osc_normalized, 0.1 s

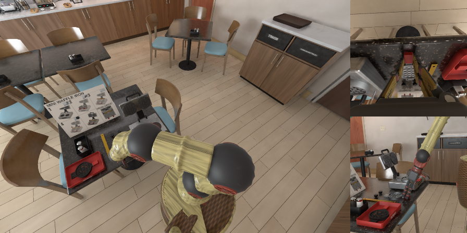R 536 161 788, 41 -8 -91, 21 98 1, 26. Camera 28 142 1732, 41 -42 -81, -71 -70 0

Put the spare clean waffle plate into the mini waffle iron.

[0.001, 0.001, 0.051, 0.000, 0.000, 0.000, 0.77]
